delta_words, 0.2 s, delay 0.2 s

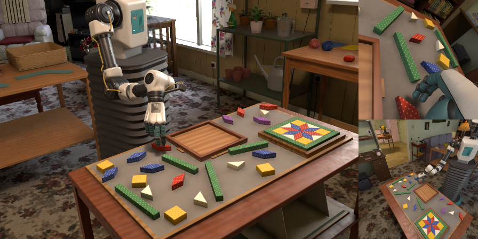R -97 602 1180, 0 100 0, -2 0 -100, 42, tips 15 18 124, 24 74 125, 6 76 125, -10 40 66, -21 39 59. Base. Camera 656, -2 41 91, 100 5 0

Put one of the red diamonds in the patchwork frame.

R down 20 open 1t500500500i500502500m500500500r500500501l500500501 B500500500
